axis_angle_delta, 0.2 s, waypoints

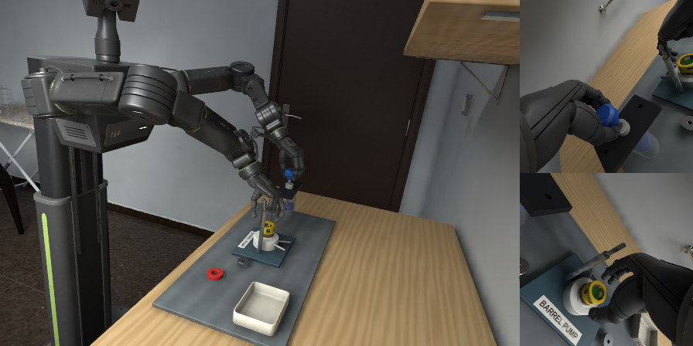R 561 -4 101, 1 -14 -99, 99 13 -1, 47, tips 13 10 104, 20 69 105, 5 69 105, -9 34 55, -18 33 49. L 571 185 163, 12 -4 -99, -93 34 -13, 19, tips 13 -22 104, 20 -56 106, 5 -52 105, -8 -35 47, -18 -35 42. Base. Camera 803 -817 503, -30 90 -32, 93 34 10

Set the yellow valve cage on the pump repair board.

right position: 1.0 0.0 -1.8; rotation: 0.41 -0.90 0.14 0.4; gripper: 4.7; thumb: 0.0 0.0 0.0; index: 0.0 0.0 0.0; middle: 0.0 0.0 0.0; ring: 0.0 0.0 0.0; little: 0.0 0.0 -0.1
left position: 0.0 0.0 0.1; gripper: 0.4; thumb: 0.1 -1.1 -0.3; index: -0.1 0.7 -0.2; middle: -0.1 0.4 -0.2; ring: 0.0 0.0 0.0; little: 0.0 0.0 0.0
base: 0.0 0.0 0.0
